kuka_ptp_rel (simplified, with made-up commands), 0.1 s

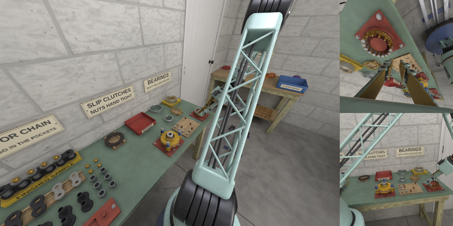R joints 79 43 101 34 67 30, 327 -612 89, 42 48 -77, -76 65 -1, 25. Torso joints 27. Base. Camera 36 144 670, 51 -61 -61, -76 -65 0

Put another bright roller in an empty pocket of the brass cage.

PTP_REL {A1 -0.68, A2 -0.80, A3 2.25, A4 -0.71, A5 -0.66, A6 -1.68}
